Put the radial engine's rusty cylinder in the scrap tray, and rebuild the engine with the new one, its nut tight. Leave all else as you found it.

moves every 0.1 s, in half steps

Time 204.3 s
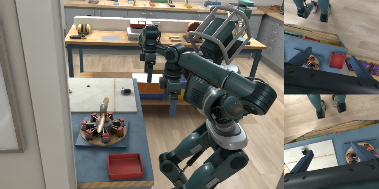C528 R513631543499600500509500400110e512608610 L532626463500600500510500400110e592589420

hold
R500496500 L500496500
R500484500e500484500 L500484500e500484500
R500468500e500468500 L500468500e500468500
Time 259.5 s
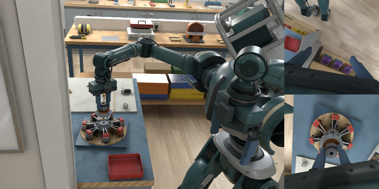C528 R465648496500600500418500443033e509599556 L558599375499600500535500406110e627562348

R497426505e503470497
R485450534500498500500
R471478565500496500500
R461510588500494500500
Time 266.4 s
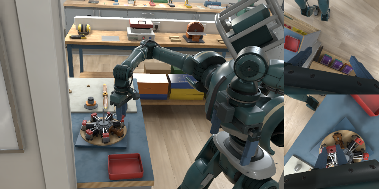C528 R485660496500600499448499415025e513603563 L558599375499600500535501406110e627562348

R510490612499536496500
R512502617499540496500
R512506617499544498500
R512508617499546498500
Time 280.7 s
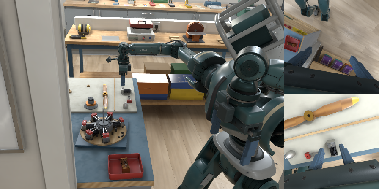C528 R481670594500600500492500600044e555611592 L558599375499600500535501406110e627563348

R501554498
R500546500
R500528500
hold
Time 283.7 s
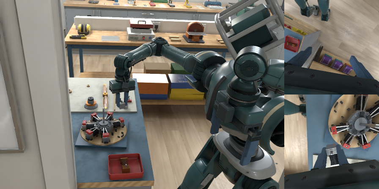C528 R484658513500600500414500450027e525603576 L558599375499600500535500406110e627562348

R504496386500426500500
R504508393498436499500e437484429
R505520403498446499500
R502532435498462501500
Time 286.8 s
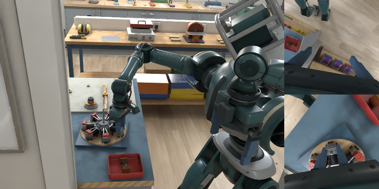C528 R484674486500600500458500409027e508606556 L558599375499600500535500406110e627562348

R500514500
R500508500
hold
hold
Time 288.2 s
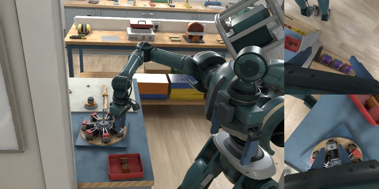C528 R484668487500600500457500410037e508605557 L558599375499600500535500406110e627562348

R502446537500512500500
R507452573499524498500
R510470603499534498500
R512490619499542496500
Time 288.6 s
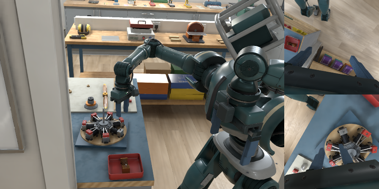C528 R486660504500600499440499420042e517603569 L558599375499600500535501406110e627562348

R514504625499546496500
R514508625499550496500
R512508626499550496500
R512506626498550499500
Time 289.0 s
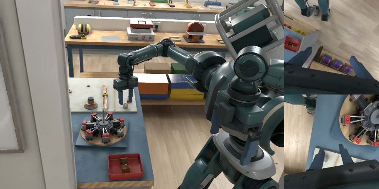C528 R488661532502600496415500447042e537607585 L558599375499600500535501406110e627562348

R512508626498550499500
R512510626499548498500e588516528
R511518622499544498500e577520519
R510528612498538501500
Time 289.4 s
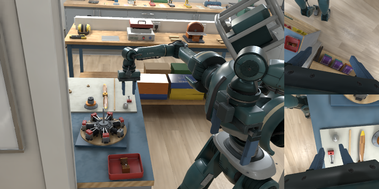C528 R491665558501600493402500480042e557611592 L558599375499600500535501406110e627563348

R507536579498526501500
R505540546500516500500
R501526518502508499500
hold
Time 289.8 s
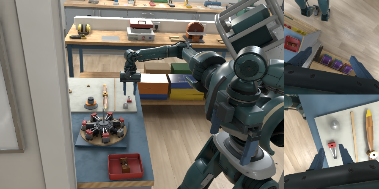C528 R492671567501600493400500491042e563612593 L558599375499600500535500406110e627562348

hold
R500500500
R498504501
R499522502
R499542504
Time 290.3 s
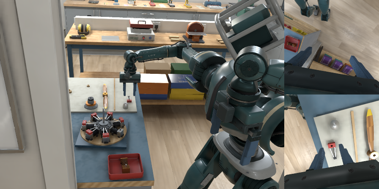C528 R491673568501600493400500491042e562612593 L558599375499600500535501406110e627562348

R501550504
R501546502
R500526500
hold
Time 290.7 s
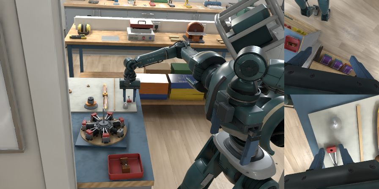C528 R491682568501600493400500490042e561611593 L558599375499600500535500406110e627562348

R500500500
R500500500500500500460
R500500500500500500460
R500500500500500500462
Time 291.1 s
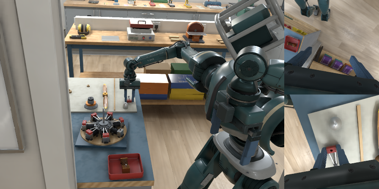C528 R491682568501600493400500490026e561611593 L558599375499600500535500406110e627562348

hold
hold
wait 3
R500480500
R500458500
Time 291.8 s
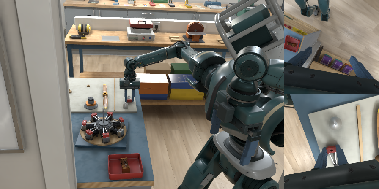C528 R491680568501600493400500490025e561611593 L558599375499600500535500406110e627562348

R500446500e511508501
R498442494500498500500
R495440470500490500500
R495444441502480499500
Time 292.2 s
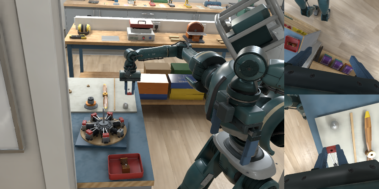C528 R491668566501600493401500487025e562612593 L558599375499600500535500406110e627562348

R492460415502472499500
R490476397502466499500
R490488388502460499500
R490492388502458501500
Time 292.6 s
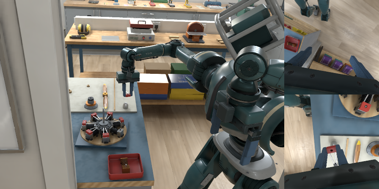C528 R489661545502600496407500463025e549609590 L558599375499600500535500406110e627562348

R490494388501456502500
R490494388501456502500
R488494389502456501500e414480450
R488494389502456501500e414476442
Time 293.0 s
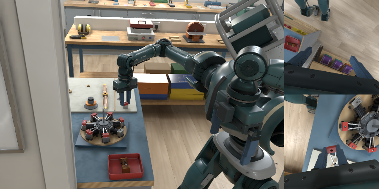C528 R487660520502600498424500435025e531606581 L558599375499600500535500406110e627562348

R491494390501458502500e418478433
R491498390501460502500e422482427
R490506395499464502500e429490423
R491516405499470502500e441496426
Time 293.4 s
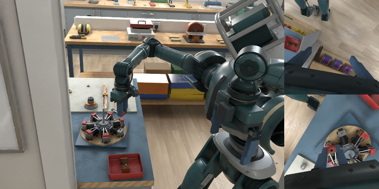C528 R485660496501600500447501415025e514602565 L558599375499600500535500406110e627562348

R493526433501478502500e462500449
R496530464501486502500
R498520486
hold
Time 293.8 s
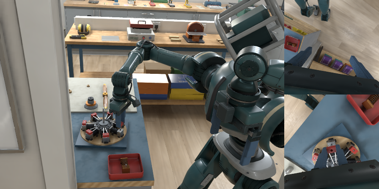C528 R484665486500600501458500409025e508603556 L558599375499600500535501406110e627563348

hold
R500500500
R500502500
R500512500
R499522502
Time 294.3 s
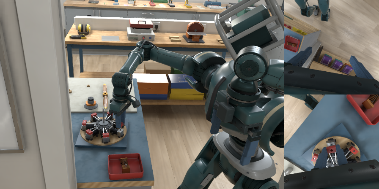C528 R484666486500600500457500409025e508603556 L558599375499600500535500406110e627563348

R499524502
R501520502
R500516500
R500514500
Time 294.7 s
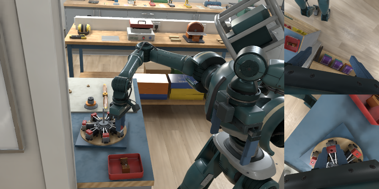C528 R484671486500600500457500410025e508605556 L558599375499600500535500406110e627563348

R500510500
hold
hold
R502500499499500498515
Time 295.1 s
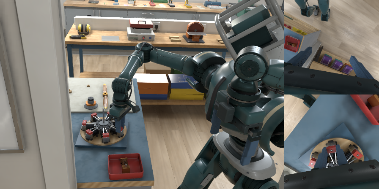C528 R484672486499600501457500410025e508605556 L558599375499600500535500406110e627563348

R502500499499500498510
R500500500
hold
hold
hold
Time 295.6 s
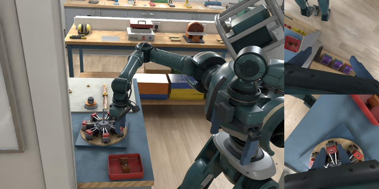C528 R484672486500600500457500410035e508605556 L558599375499600500535501406110e627563348

R500476500
R498448501500500500515
R493422506498504501500
R488406516500508500500
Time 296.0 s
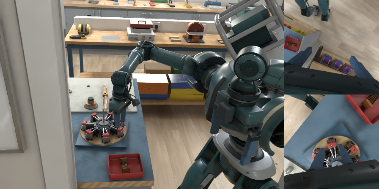C528 R484662487500600500456500410045e509602557 L558599375499600500535501406110e627563348

R473410541500510500500
R455426567500512500500
R442460588500514500500e530490539
R435492596502514499500
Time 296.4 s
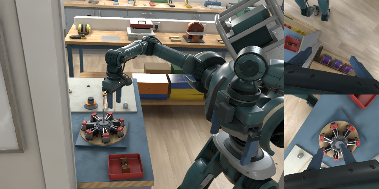C528 R475646500500600499448499414050e514598564 L558599375499600500535500406110e627562348

R432514601502514499500
R432522603501516502500
R434520603501516502500
R434520601502516501500
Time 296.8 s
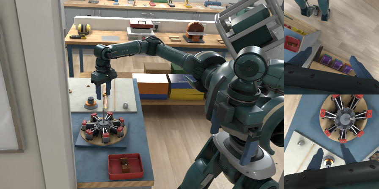C528 R460650522500600499439500421050e518601570 L558599375499600500535500406110e627562348

R432524601502516501500
R433526599501514502500e494500493
R438536593500512500500e487502485
R443544583501510502500
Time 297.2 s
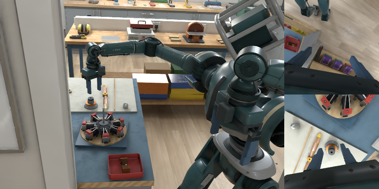C528 R446656544501600499431500428050e517602568 L558599375499600500535501406110e627563348

R461552557502508501500
R479548529
R492528509501502502500
hold
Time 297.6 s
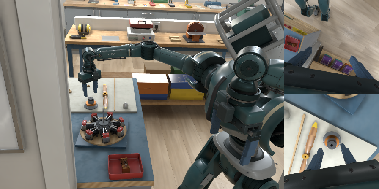C528 R441665552500600500428500431050e514605565 L558599375499600500535501406110e627563348

hold
hold
R499524498
R499546498
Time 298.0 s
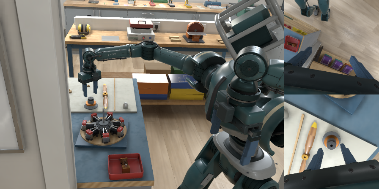C528 R441667552500600500428500431050e514606565 L558599375499600500535501406110e627563348

R499554498
R500546500
R500528500
hold
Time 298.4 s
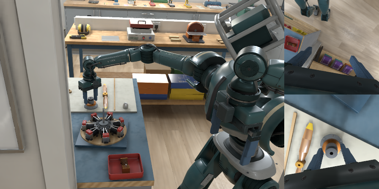C528 R441676552500600500428500431050e513609564 L558599375499600500535500406110e627563348

hold
R500500500502500499460
R500500500502500499460
R500500500500500500460
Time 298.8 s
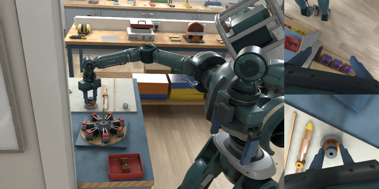C528 R441676552500600501428500431039e513609564 L558599375499600500535500406110e627563348

R500500500500500500461
hold
hold
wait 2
R500478500
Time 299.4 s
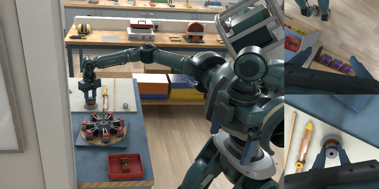C528 R441676552500600500428500431033e513609564 L558599375499600500535500406110e627563348

R503456495
R511432474500502500500
R520418448500504500500
R531418422500506500500
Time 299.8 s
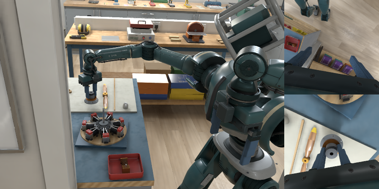C528 R443663546500600501427500432033e515605566 L558599375499600500535500406110e627563348

R541428405500508500500
R542436396498508501500
R544440393498508499500e492472486
R545442391499510498500
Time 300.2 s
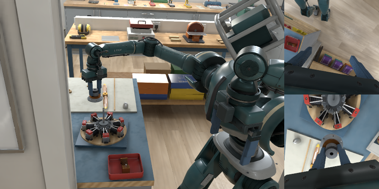C528 R452649525500600500423500437033e515600565 L558599375500600500535500406110e627562348

R545444391500510500500
R545452391500508500500
R542466396499506498500
R532496424499504498500
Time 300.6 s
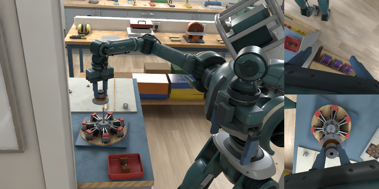C528 R462639502500600501419500442033e510595557 L558599375500600500535500406110e627562348

R520520455
R509520481498502501500
R503508495
hold
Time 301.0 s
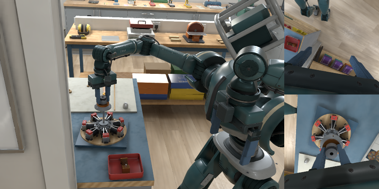C528 R465642495500600500418500443033e508596555 L558599375500600500535500406110e627562348

hold
R501504502
R502510501
R502514499
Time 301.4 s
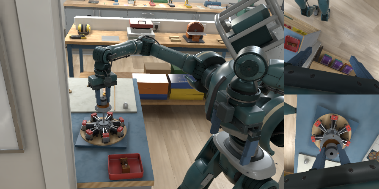C528 R465644496500600500418500443033e509596556 L558599375499600500535500406110e627562348

R500512500
R500506500
hold
hold
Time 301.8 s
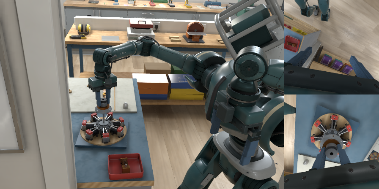C528 R465645496500600500418500443033e509597556 L558599375499600500535500406110e627562348

R500518500
R500538500e501508504
R500550500e498508499
R500552500
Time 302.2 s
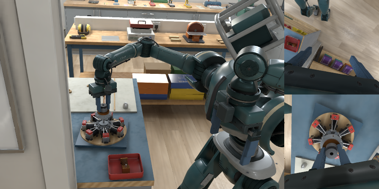C528 R465654496500600500418500443033e508599556 L558599375499600500535500406110e627562348

R500550500
R500546500
R500534500
R500522500
